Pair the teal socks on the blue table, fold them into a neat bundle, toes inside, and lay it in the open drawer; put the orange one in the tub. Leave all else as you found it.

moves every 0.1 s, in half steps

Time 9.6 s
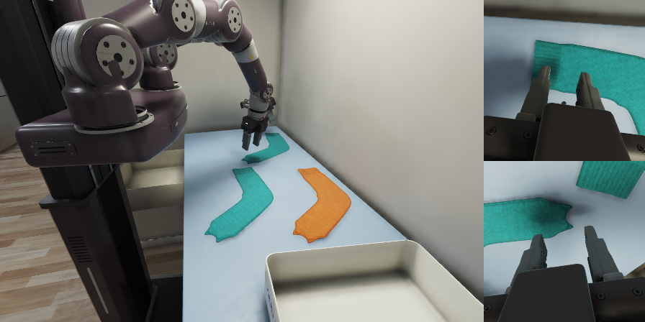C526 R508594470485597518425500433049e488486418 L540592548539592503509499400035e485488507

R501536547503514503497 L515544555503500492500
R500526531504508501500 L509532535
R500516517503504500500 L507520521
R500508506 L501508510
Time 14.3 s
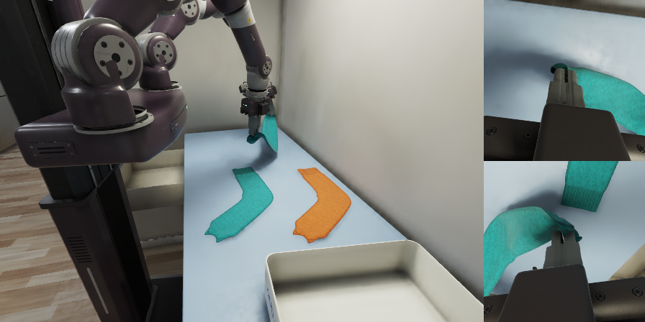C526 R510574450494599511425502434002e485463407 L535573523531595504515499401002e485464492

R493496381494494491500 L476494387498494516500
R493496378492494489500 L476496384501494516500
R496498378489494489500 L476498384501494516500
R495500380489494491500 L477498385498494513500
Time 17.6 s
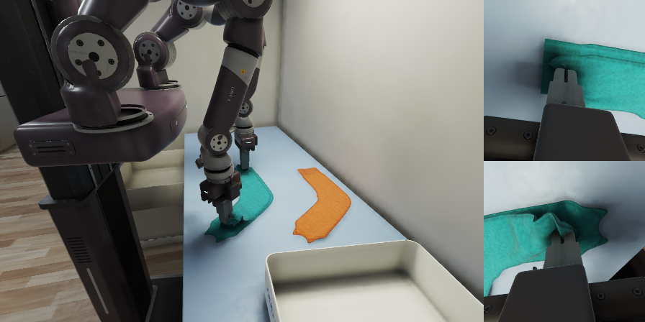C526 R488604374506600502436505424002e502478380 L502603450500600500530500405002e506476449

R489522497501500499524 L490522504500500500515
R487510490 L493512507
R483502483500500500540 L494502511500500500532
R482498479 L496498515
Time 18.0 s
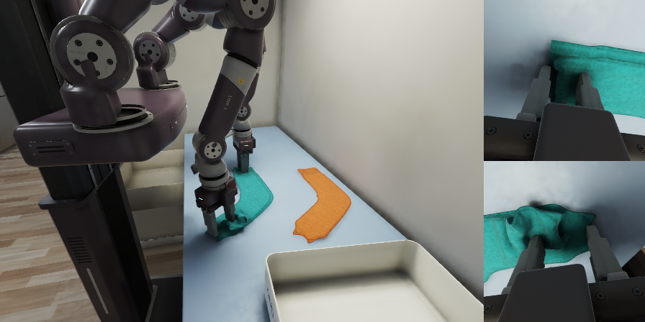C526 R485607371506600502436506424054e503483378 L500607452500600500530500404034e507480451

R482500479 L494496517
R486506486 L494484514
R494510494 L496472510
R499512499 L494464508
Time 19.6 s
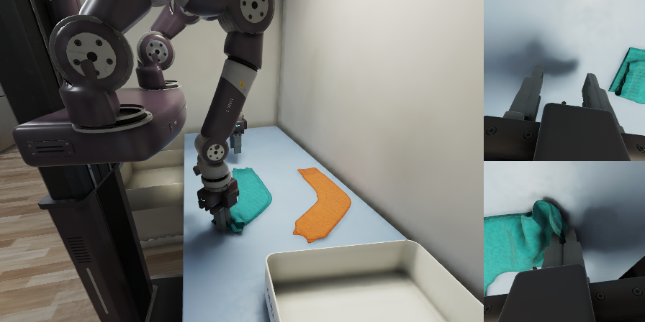C526 R487609373506600503436506423005e503484379 L493597478500600499530499405050e497470477

R504506504 L484494546
L491496525
L498498507
R501506499500500500490
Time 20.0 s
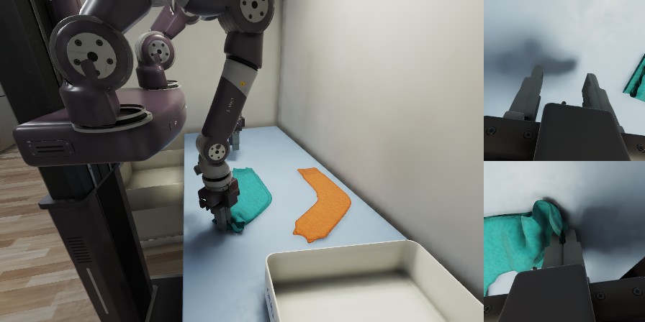C526 R487609374506600503436506423005e503484380 L491596483500600499530499404050e493469483

hold
hold
hold
hold
L500498497
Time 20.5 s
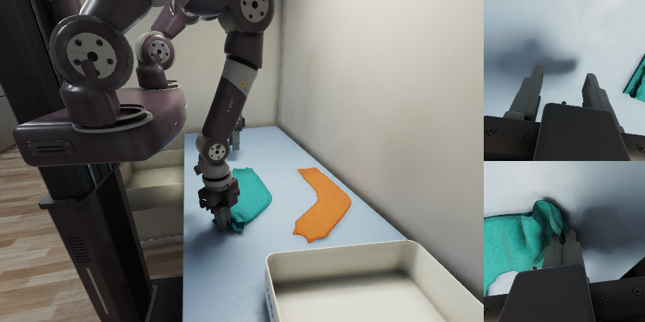C526 R487609374506600503436506423005e503484380 L491596483500600500530500405050e494469483

hold
hold
hold
R507484516500492500500
R511460534499484501500
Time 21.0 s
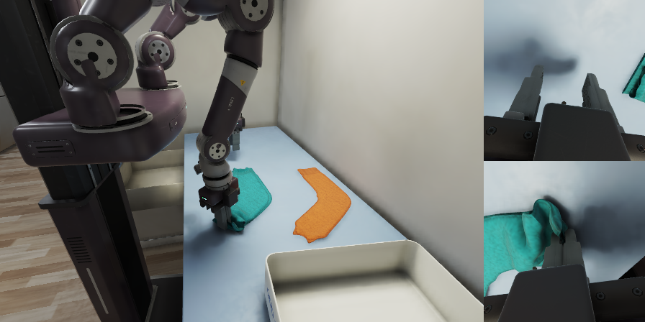C526 R488607375506600503438506422005e502482381 L491596482500600500530500405050e494469483

R512440550499478501500
R515426558499472501500
R516422565500468503500
R520426570500466503500
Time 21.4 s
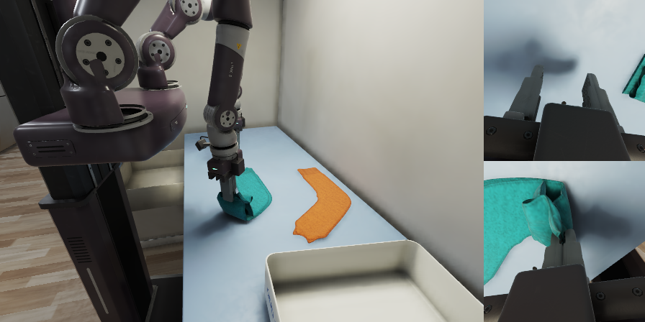C526 R491593387504600502454504411005e493465388 L491596482500600500530500405050e494469483

R522436574499464501500
R523450578497462503500
R524480580497460503500
R526512581499460501500
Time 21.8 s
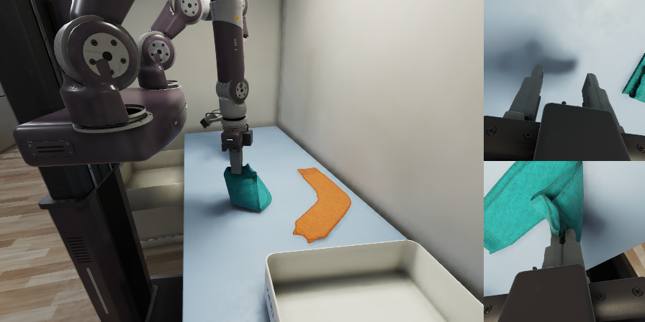C526 R497583404502600501480501402005e486456394 L491596482500600500530500405050e494469483

R524538580500462500500
R523554578500464500500
R523564575500464500500
R519568568501466501500
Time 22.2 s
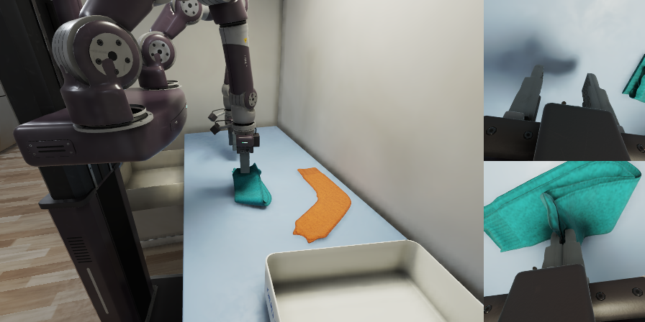C526 R502593419501600500504500400005e488469406 L491596482500600500530500405050e494469483

R516562557501472501500
R511548543503480500515
R504526530501488499500
R497506523501496499506
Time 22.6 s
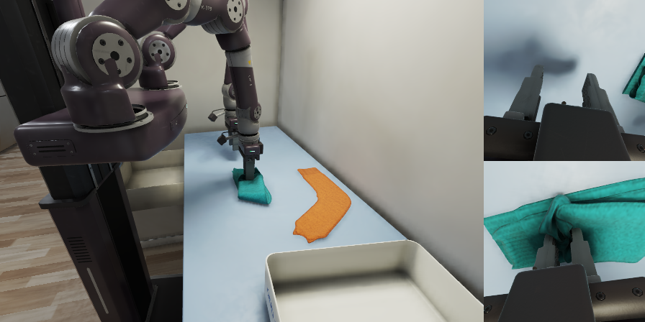C526 R505605431500600499523499403020e489482412 L491596482500600500530500405050e494469483

R491496528
R487494535
R487486535
R490478530
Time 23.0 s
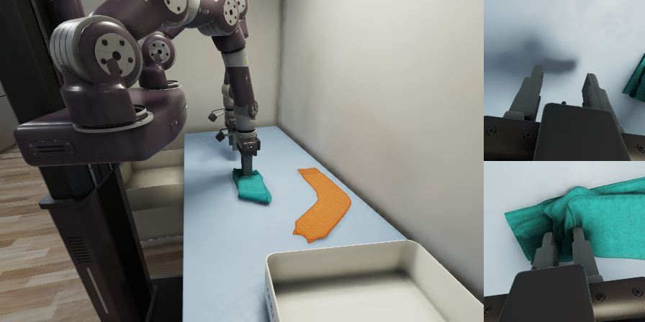C526 R503604438500600499523499403022e486482415 L491596482500600500530500405050e494469483

R493468521
R496462507501500501505 L500498494
R509458475500502500500 L506498472503500497500
R523460438500506500505 L513500445503500494500
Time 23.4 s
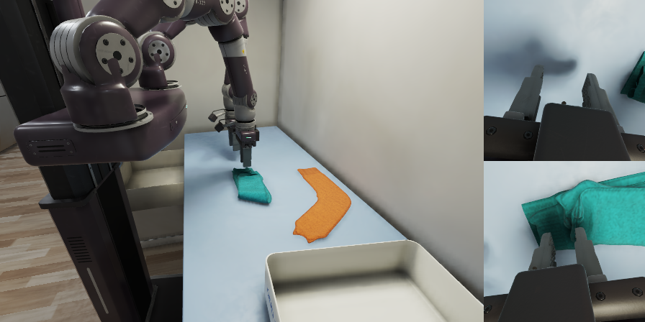C526 R503596440500600500523500403027e485475413 L492596480501600500530500404050e495469480

R535464413500508500500 L524502413503500489500
R539468400500508500505 L530504393502500484500
R541472396500508500500 L527504401497500486500
R541474396500508500505 L521502421497500489500
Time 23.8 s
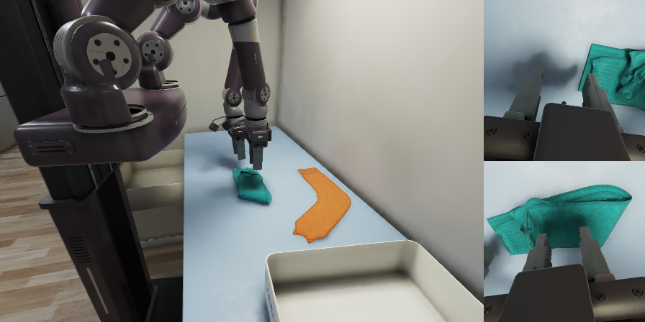C526 R512589419500600501517501401037e492466400 L498597461509600502530499405050e501471460

R541476396497508500500 L513502445497500491500
R541476396497508500505 L509502463496500493500
R542478394499508499500 L503502480
R542478394499510499505
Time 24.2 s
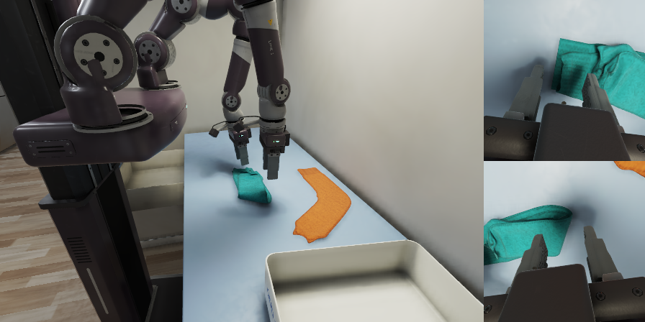C526 R521584397500600501511501401047e498460385 L500598452514599501530497405050e502472451

R542480394497510500500 L499498499
R542480394497508500504
R542480394499508499500
R544480396499508499505
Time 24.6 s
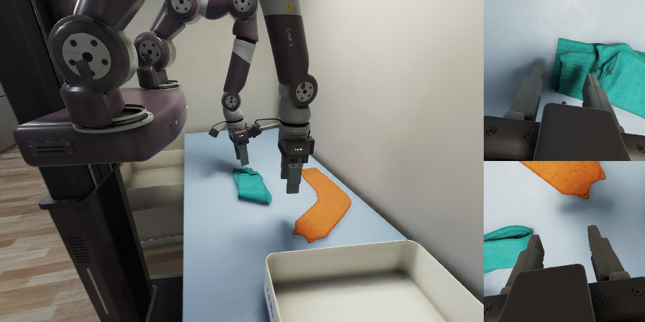C526 R530580375500600501504501400056e502457368 L501598452514599500530496405050e502472451

R542480394497508500500
R541482396497508500503
R537484411499508499500
R528488431499506499500
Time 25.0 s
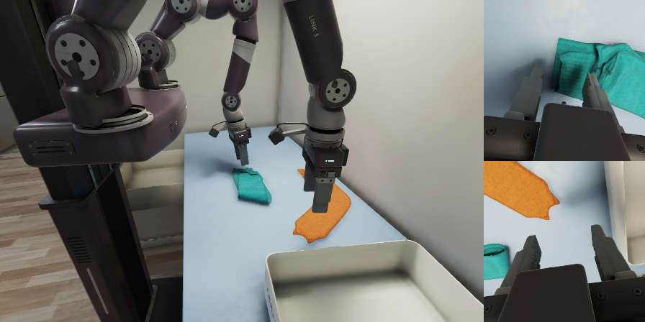C526 R539576354500600501498501400064e504457354 L501598452514599500530496405050e502472451

R518492452497504500500
R512492469
R504496485
R500498494
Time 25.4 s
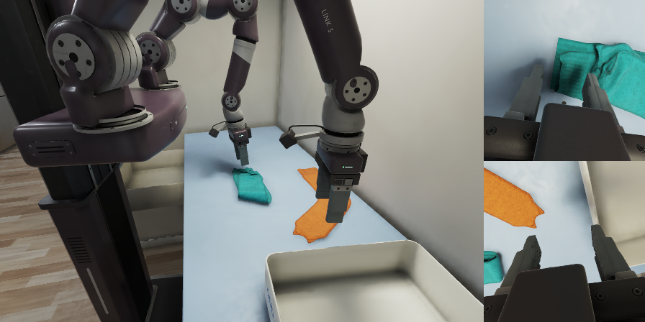C526 R542575346500600500497500400064e505458350 L501598452514599501530496405050e502472451

hold
hold
hold
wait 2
L497498503
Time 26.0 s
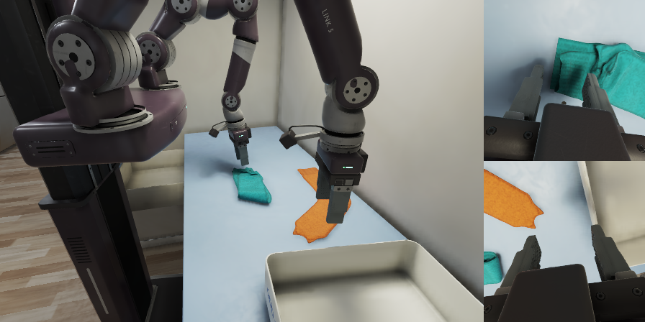C526 R542575346500600500497500400064e505458350 L501598452514599501530496405050e502472451

R496496501
hold
R499498501
hold
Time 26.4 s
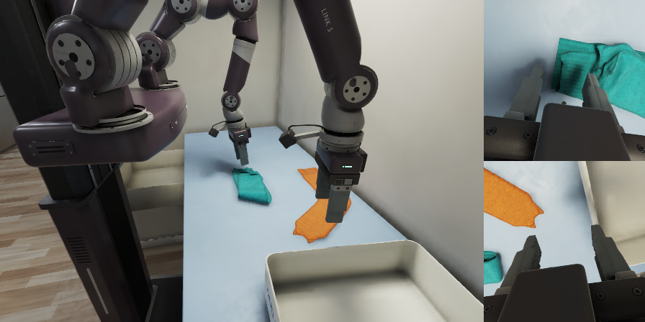C526 R542575346500600500497500400064e505457350 L500598452514599501530496405050e502472452

L499508496
L496522490
L496530490
L496534493
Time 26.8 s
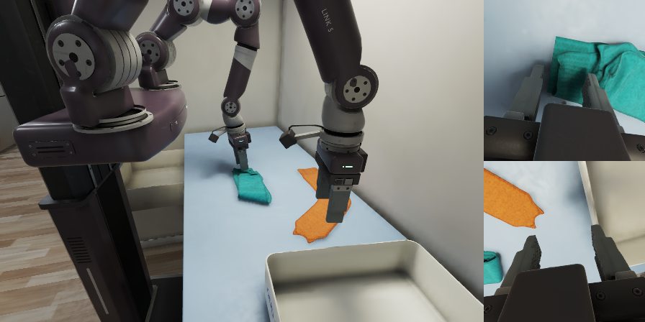C526 R542575346500600500497500400064e505457350 L500602451514599501530496405050e504477450

L499532496
L499528499
L497518500
L497508500
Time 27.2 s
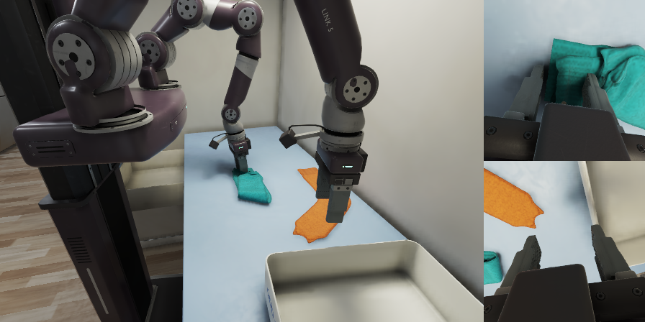C526 R542575346500600500497500400064e505457350 L500608450514599500530496405050e505483449

hold
hold
hold
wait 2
L499504493500500500483
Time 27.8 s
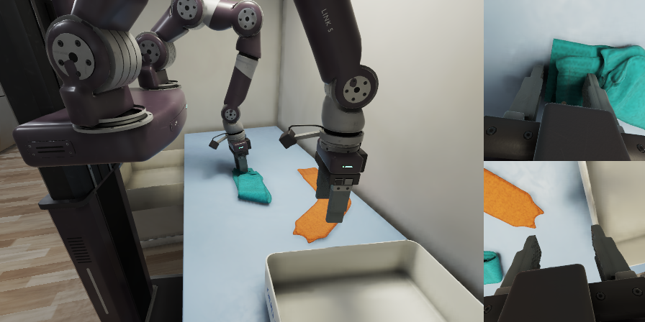C526 R542575346500600500497500400064e505458350 L500608450514599500530495405050e505483449

L503506486500500500467
L503506483
L503508486501502501491
L504508485500502500491
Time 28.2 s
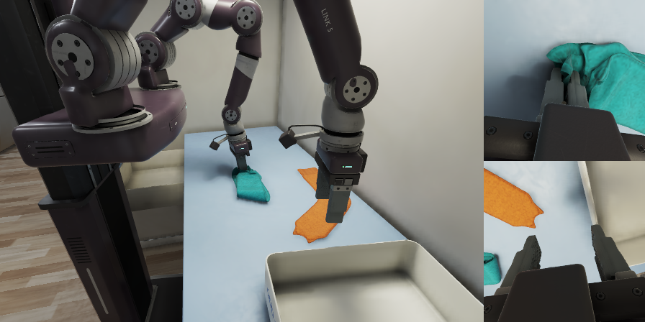C526 R542575346500600500497500400064e505457350 L501608447514599499529495405008e505482446

L504508485500500500500
L503506489
hold
hold
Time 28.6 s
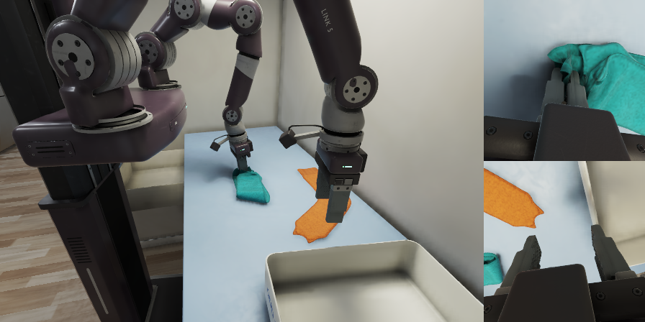C526 R542575346500600500497500400064e505458350 L502608445514599499529495405008e505482443

hold
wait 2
L504484485499500501500
L509462466499500504500
L513442451499500504500
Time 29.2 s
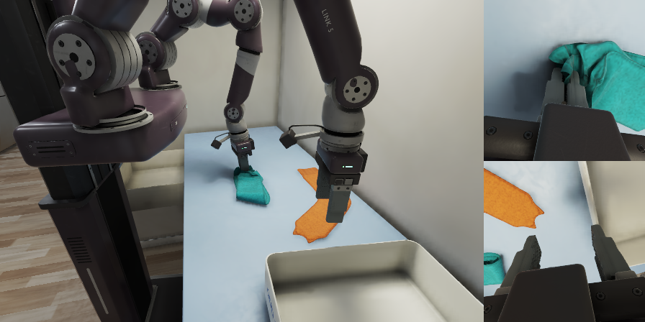C526 R542575347500600500497500400064e505458350 L503605442513599499529495405007e504478440

L514430439498500507500
L517442428498500510500
L521466418500500511500
L524506415501500510500
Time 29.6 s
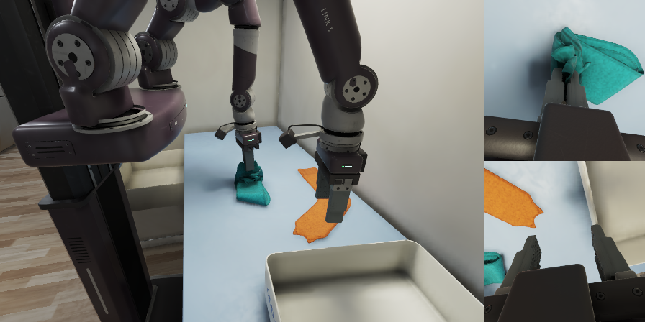C526 R542575346500600500497500400064e505457350 L507593426506600499530497405007e498466428

L522540420501500510500
L518550435501500507500
L513540454501500504513
L510522468
